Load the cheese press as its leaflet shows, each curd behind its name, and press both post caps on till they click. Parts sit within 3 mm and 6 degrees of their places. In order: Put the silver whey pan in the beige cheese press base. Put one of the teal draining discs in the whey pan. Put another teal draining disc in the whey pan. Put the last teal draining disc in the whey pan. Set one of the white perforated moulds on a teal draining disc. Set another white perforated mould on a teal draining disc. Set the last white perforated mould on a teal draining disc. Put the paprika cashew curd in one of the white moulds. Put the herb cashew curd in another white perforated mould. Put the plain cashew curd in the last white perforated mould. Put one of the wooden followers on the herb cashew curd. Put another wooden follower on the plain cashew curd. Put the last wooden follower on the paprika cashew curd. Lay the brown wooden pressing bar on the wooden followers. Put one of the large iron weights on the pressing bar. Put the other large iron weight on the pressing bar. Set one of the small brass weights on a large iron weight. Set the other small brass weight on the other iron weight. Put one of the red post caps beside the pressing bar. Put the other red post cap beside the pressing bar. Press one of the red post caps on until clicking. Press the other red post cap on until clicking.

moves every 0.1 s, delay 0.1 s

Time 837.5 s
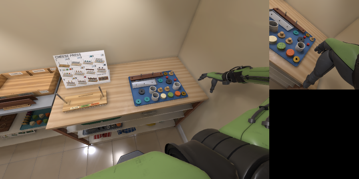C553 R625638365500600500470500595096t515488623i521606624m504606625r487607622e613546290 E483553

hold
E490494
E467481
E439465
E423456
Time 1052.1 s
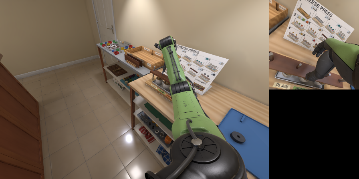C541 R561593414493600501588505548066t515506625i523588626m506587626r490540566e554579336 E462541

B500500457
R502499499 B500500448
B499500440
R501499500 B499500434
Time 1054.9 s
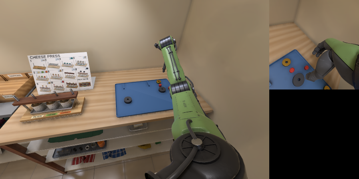C542 R561594414493600501587506548066t515506625i523588626m506587626r490540566e553578336 E462541

R497511498498498498500
R494524495495495495500
R491540493492489492500
R490551490490483489500
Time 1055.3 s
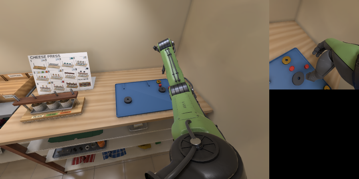C542 R560600412498600496585504552066t515506625i523588626m506587626r490540566e553584334 E462541

R488556488490480488500
R490554488491480489500
R493543492494486493500
R496531497497493497500
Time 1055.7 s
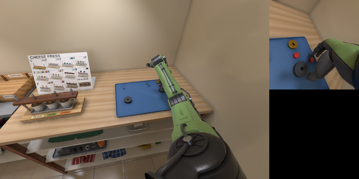C542 R556623407517597484568500573066t515506625i523588626m506587626r490540566e554596327 E462541

R498516500
hold
hold
hold
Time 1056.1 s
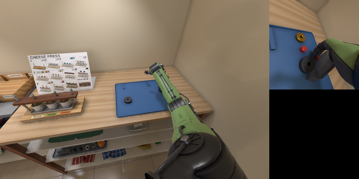C542 R556629407518597484565500576066t515506625i523587626m506587626r490540566e554598327 E462541

hold
R500506500501499500500
R500513501
R500516500500499500500
R500513500500499500500
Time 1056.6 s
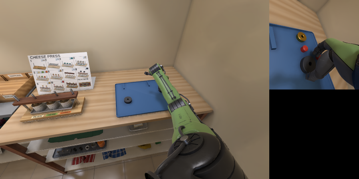C542 R556632407518597485565500576066t515506625i523587626m506587626r490540566e554599326 E462541

R500508500
R500503500
hold
hold
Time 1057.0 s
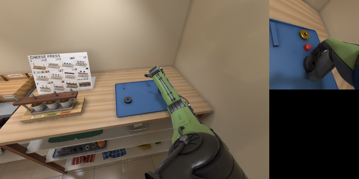C542 R556635407519597485564500577066t515506625i523587626m506587626r490540566e554600325 E462541

Rt500504500i500497500m500495500
hold
Rt500504500i500497500m500495499
Rt500504500i500496500m500494499
Rt500504500i500496500m500494500
Rt500504500i500496500m500499500
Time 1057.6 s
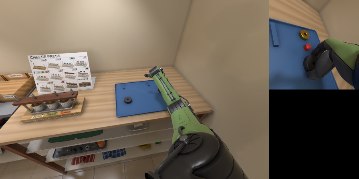C542 R556635407519597485564500577054t515511625i523581626m506580626r490540566e554600325 E462541

Rt500499500i500496500m500501500
Ri500495500
Rt500505499i500498499m500496499
Rt501520498i499492499m500490498r500501498
Rt502532493i499487498m500485496r500500497
